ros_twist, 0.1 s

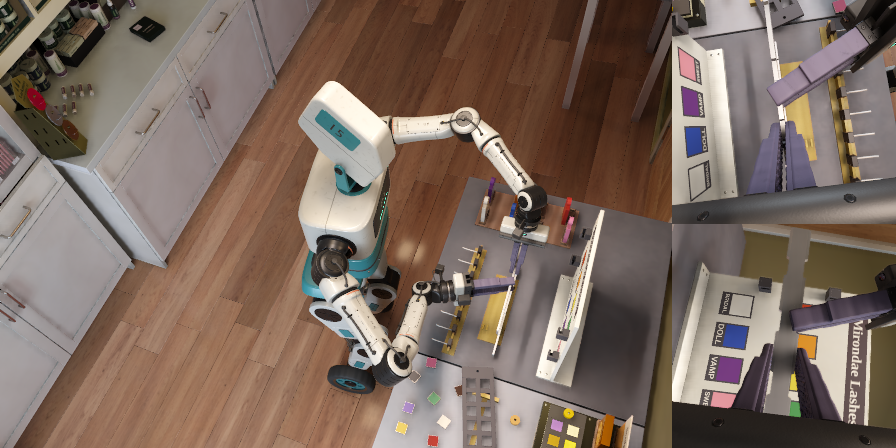R 537 -92 203, 95 31 0, 0 0 100, 27. L 546 -44 216, -4 -33 -94, -99 13 0, 6. Base. Camera 462 -985 1897, -24 50 -83, 96 25 -13

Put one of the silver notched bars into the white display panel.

right_twist: {linear: {x: 0.000, y: 0.000, z: 0.000}, angular: {x: 0.00, y: 0.00, z: 0.00}}
right_gripper: {position: 0.018}
left_twist: {linear: {x: 0.000, y: 0.000, z: 0.000}, angular: {x: 0.00, y: 0.00, z: 0.00}}
left_gripper: {position: 0.026}
cmd_vel: {linear: {x: 0.000, y: 0.000}, angular: {z: 0.00}}
